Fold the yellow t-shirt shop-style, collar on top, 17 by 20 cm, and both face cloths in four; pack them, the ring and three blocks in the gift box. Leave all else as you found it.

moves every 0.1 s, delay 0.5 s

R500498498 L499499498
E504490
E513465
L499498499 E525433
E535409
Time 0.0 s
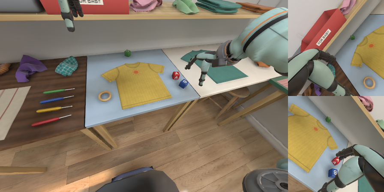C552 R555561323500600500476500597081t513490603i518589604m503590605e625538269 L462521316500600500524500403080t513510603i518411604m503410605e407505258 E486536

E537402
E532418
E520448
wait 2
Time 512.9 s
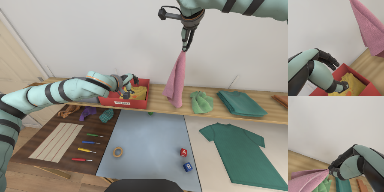C540 R543529358508599512558486580000t512535604i518541605m504535603e584503288 L490571344533587537474546415040t512487604i518435605m503434605e396557296 E500540

R498499500500508500500 L514508493503491491500e523526504
R498498500500508500500 L513507494503491491500e523526502
R498499500500507500500 L513507494502492491500
R499499500501507500500 L513507495503492491500
R499499500501508500500 L513507495503491491500
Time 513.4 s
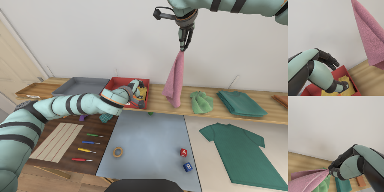C540 R541530359509599510570486570000t512535604i518541605m504535603e577500289 L499575340541578548500553415040t512487604i518435605m503434605e409571301 E500540

R499499499500507500500 L512507495502491491500
R499500498500505500500 L512506496502492490500
R499500498500503500500 L512506497502494489500
R499500499500502500500 L512506497502495489500
R499501499500502500500 L511506497502494489500e519523488
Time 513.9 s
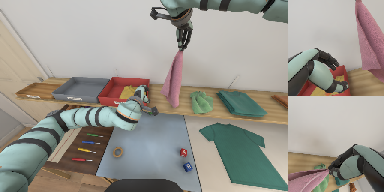C540 R540530360510599509578486561000t512535604i518541605m504535603e571499290 L506579338545569557520555419040t512487604i518435605m503434605e419582301 E500540

R499502499500502500500 L510506497501494489500e520526484
R499503498500502500500 L510506497501494489500e520524483
R500503498500502500500 L510506497502494489500
R500503498500502500500 L510506497502494488500
R499503499500502500500 L509505497502495489500
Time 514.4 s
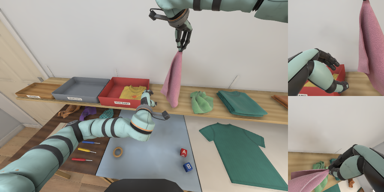C540 R540530360511599508584486553000t512536604i518541605m504535603e567499290 L513583337549556567543550425040t512487604i518435605m503434605e433598296 E500540

R499503499500502500500 L507505497501495491500
R499502498500502500500 L505504498501496493500
R499501498 L504502498501497495500
L502500498501499497500
hold
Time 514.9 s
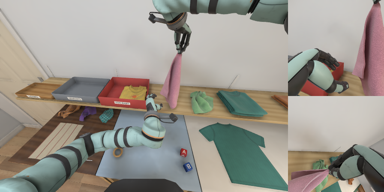C540 R539533360511599507586487550000t512535604i518541605m504535603e566499291 L519587337552544574562541433040t512487604i518435605m503434605e443607288 E500540

L499498499500500500500
hold
hold
hold
hold
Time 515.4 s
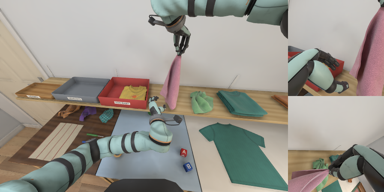C540 R539534360511599507587487548000t512535604i518541605m504535603e565499291 L521588336552537577569535437040t512487604i518435605m503434605e446609286 E500540

hold
L499499499
R499498498 L498499499
hold
hold
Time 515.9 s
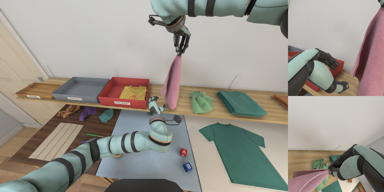C540 R539534360511599507587487548000t512535604i518541605m504535603e565499291 L521588336552538577569535437040t512487604i518435605m503434605e447609286 E500540

hold
hold
hold
hold
hold
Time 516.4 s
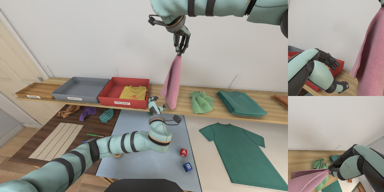C540 R539534360511599507587487548000t512535604i518541605m504535603e565499291 L521588337552538577569535437040t512487604i518435605m503434605e446609286 E500540

hold
hold
hold
L501498500499499501500
L504498501498499502500
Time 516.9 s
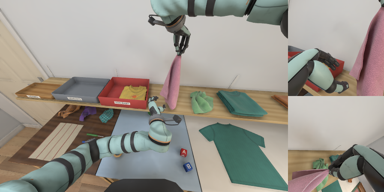C540 R539534360511599507587487548000t512535604i518541605m504535603e565499291 L521588337552538577569535437040t512487604i518435605m503434605e446609286 E500540

L508498504498498503500
L510498506498497505500
L511497506497497506500
L511497507496497506500e517491505
L510497509496497505500e514488507
L508498509496497505500e512487508
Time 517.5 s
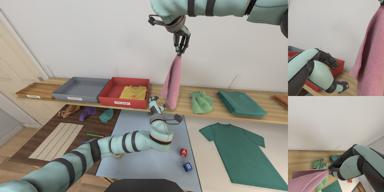C540 R539534360511599507587487548000t512535604i518541605m504535603e565499291 L522588337550540577569535437040t512487604i518435605m503434605e450609286 E500540

L506498509497498504500e509487508
L505499510499499503500e505489509
L505500510e502488509
L504501511e500488509
L503501511e499488509
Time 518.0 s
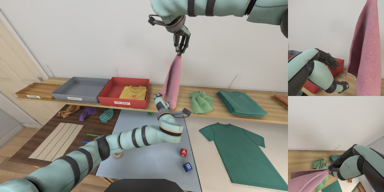C540 R539534360511599507587487548000t512535604i518541605m504535603e565499291 L528588342540550577569538439040t512487604i518435605m503434605e459604289 E500540

L502501510e498489509
L501501507e498490508
L500500505e498492506
Le499495504
hold
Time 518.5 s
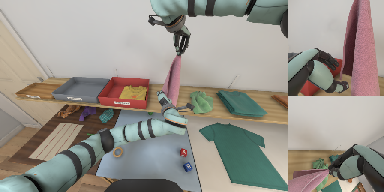C540 R539534360511599507587487548000t512535604i518541605m504535603e565499291 L530589348537553576569540439040t512487604i518435605m503434605e460599292 E500540

hold
hold
hold
hold
hold
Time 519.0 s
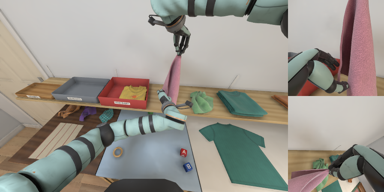C540 R539534360511599507587487548000t512536604i518541605m504535603e565499291 L531590352537553576568540439040t512487604i518435605m503434605e460594296 E500540

hold
hold
hold
hold
hold
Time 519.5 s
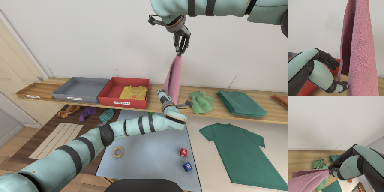C540 R539534360511599507587487548000t512536604i518541605m504535603e565499291 L531590352537553576568540439040t512487604i518435605m503434605e460594296 E500540

hold
hold
hold
hold
hold
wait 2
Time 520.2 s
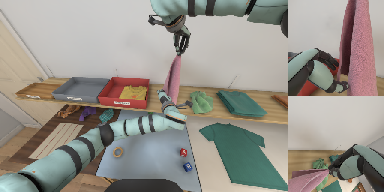C540 R539534360511599507587487548000t512536604i518541605m504535603e565499291 L531590352537553576568540439040t512487604i518435605m503434605e460594296 E500540

hold
hold
hold
hold
hold
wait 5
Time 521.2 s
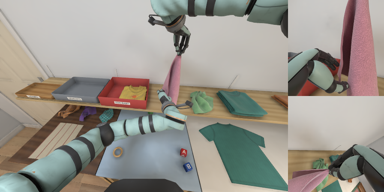C540 R539534360511599507587487548000t512536604i518541605m504535603e565499291 L531590352537553576568540439040t512487604i518435605m503434605e460594296 E500540

Lt500496500i500504500m500504500
Lt500495500i500505500m500505500
Lm500505500
Lt500496500i500504500m500505500
Lt500497500i500504500m500505500
Lt500497500i500504500m500505500
Lt500496500i500504500m500505500
Li500504500m500505500
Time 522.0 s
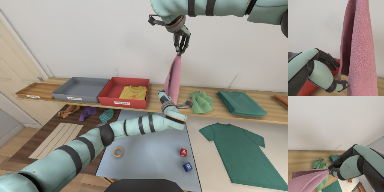C540 R539534360511599507587487548000t512536604i518541605m504535603e565499291 L531590352537553576568540439033t513484604i518438605m503438605e460594296 E500540

Lt500496500i500504500m500505500
Lt500496500i500504500m500505500
Lt500496500i500505500m500505500
Lt500496500i500505500m500505500
Lt500496500i500505500m500505500
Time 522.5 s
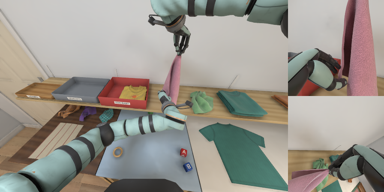C540 R539534360511599507587487548000t512536604i518541605m504535603e565499291 L531590352537553576568540439022t513479604i518444605m503445605e460594296 E500540

Lt500496500i500505500m500505500
Lt500496500i500505500m500505500
Lt500496500i500505500m500506500
Lt500496500i500505500m500506500
Lt500495500i500506499
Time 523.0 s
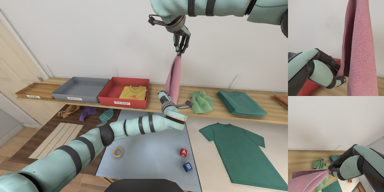C540 R539534360511599507587487548000t512536604i518541605m504535603e565499291 L531590352537553576568540439009t513474604i518451605m503453605e460594296 E500540

Lt500494500i500506498
hold
Lt500488496i499507497m501506497
Lt502478491i498514494m501509495
Lt503469484i497521489m502512492
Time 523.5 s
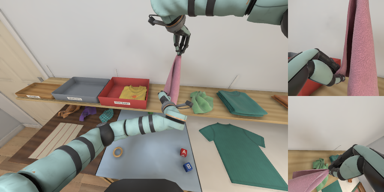C540 R539534360511599507587487548000t512536604i518541605m504535603e565499291 L531590352537553576568540439000t513471605i518457606m503459607e460594296 E500540

hold
hold
hold
hold
Lm502509495
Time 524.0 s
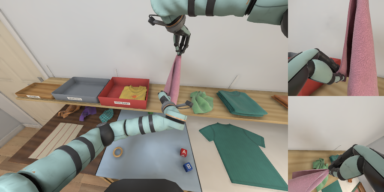C540 R539534360511599507587487548000t512536604i518541605m504535603e565499291 L531590352537553576568540439000t512469605i517458605m502461606e460594296 E500540

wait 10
R501498498500499499500 L498497499499501501500
R503498497500497499500 L496496500498502503500e496501500
R506499497500495500500 L493495500498504506500e493503500
R509500496501494500500 L492493500498505507500
R510500495500493500500 L491492501497505508500
R510500495500492500500 L491492501497505509500
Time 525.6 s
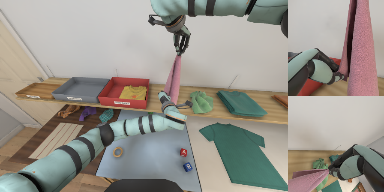C540 R539534360512599507587487548000t512536604i518541605m504535603e565499291 L531590352537553576568540439000t513468605i518459605m503462605e459594296 E500540

R510501495500492500500 L491491501497506509500
R510501494500492500500 L491491501496506509500
R509502494500492500500 L492491500496506510500e487485511
R510502494499492500500 L492491500496506509500e487482511
R510502493499492500500 L492491500496506509500
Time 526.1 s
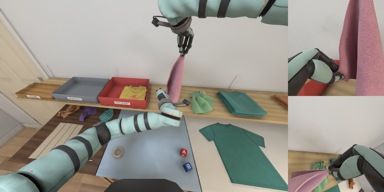C540 R544535359511599508581486558000t512536604i518541605m504535603e575500289 L528588353536561570558545431000t513468605i518459605m503462605e454593298 E500540

R510503493500492500500 L492490500497506509500
R510503493500491501500 L493491500496506509500
R510503493500491502500 L493490500495506509500
R511505492500490503500 L493490498495506509500
R511507492499490504500 L493489498495506508500
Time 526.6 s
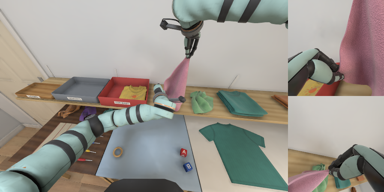C540 R550537356510599510571486569000t512536604i518541605m504535603e587502287 L523584354532572561541548422000t513467605i518459605m503462605e447586302 E500540

R511508491499490504500 L493489497495506508500
R511509491499489504500 L492488496495506508500e494487505
R510510490499489504500 L493488495495506508500e495486505
R510511490499490504500 L494489494495506508500
R509511490499490504500 L494490494495506509500
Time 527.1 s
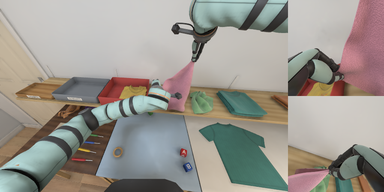C540 R556540353505599511558488581000t512536604i518541605m504535603e600508282 L520580353525582552523547415000t513467605i518459605m503462605e444581305 E500540

R508511490499489504500 L495491495494506509500
R506512490499490504500 L496492494494506507500
R506512490499491503500 L497491494493506505500
R505512490499492502500 L497492494492505505500
R504513490499492501500 L498493493492505505500
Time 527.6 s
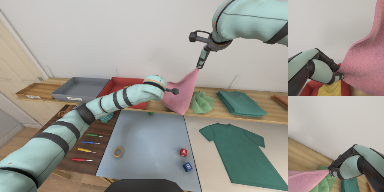C540 R562546349495599510541493591000t512536604i518541605m504535603e613516275 L516575351517590541506541409000t513467604i518459605m503462605e441575307 E500540

R504514489500492502500 L498493492492505504500
R503514488500492502500 L498493491492505504500
R503515488499492502500 L498494491492505504500
R503516488499492502500 L498494491492504504500
R502516489499492501500 L497495491493504504500
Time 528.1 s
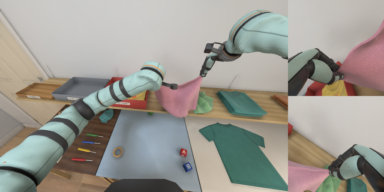C540 R566554344488599507525496597000t512536604i518541605m504535603e620522267 L515572348509596527491528404000t513467604i518459605m503462605e442570309 E500540

R501514490499493501500 L497495491494504503500
R500510491500495501500 L498496493495503502500
R499506493500496501500 L498497495496502502500
R499503496 Lm501509494
L499498498499501500500
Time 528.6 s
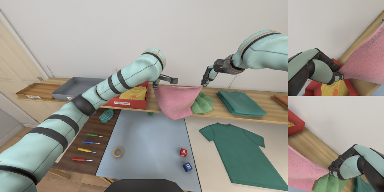C540 R568563338484599504510498599000t512536604i518541605m504535603e625526260 L514569344504599512481512403000t513467604i518459605m503462605e443565310 E500540

hold
hold
hold
hold
hold
